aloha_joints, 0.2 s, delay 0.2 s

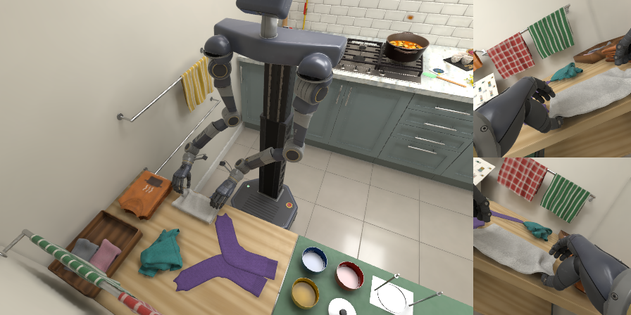R joints 56 -2 -14 54 95 -55 -113, 447 -271 819, 53 29 -79, 81 8 58, 47, tips 15 16 124, 21 78 126, 4 78 125, -12 78 122, -28 80 109. L joints -25 13 -54 43 -80 -59 138, 429 -77 819, 58 -19 -79, -81 -8 -57, 47, tips 15 -16 125, 21 -78 125, 4 -78 125, -13 -78 122, -28 -80 109. Torso joints 762. Base. Camera 892 408 1899, -54 -38 -75, -52 85 -6
[-0.437, 0.221, -0.939, 0.754, -1.390, -1.035, 2.401, 0.49, 0.015, -0.016, 0.125, 0.021, -0.078, 0.125, 0.004, -0.078, 0.125, -0.013, -0.078, 0.122, -0.028, -0.080, 0.109, 0.969, -0.032, -0.239, 0.944, 1.658, -0.963, -1.974, 0.49, 0.015, 0.016, 0.124, 0.021, 0.078, 0.126, 0.004, 0.078, 0.125, -0.012, 0.078, 0.122, -0.028, 0.080, 0.109, 0.762, 0.000, 0.000, 0.000]

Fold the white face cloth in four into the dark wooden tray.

[-0.418, 0.210, -0.936, 0.778, -1.400, -1.028, 2.382, 0.49, 0.015, -0.015, 0.124, 0.021, -0.078, 0.125, 0.004, -0.078, 0.125, -0.012, -0.078, 0.121, -0.028, -0.080, 0.109, 0.968, -0.039, -0.237, 0.962, 1.647, -0.963, -1.960, 0.49, 0.015, 0.015, 0.124, 0.021, 0.078, 0.126, 0.004, 0.078, 0.125, -0.013, 0.078, 0.122, -0.027, 0.080, 0.109, 0.762, 0.000, 0.000, 0.000]
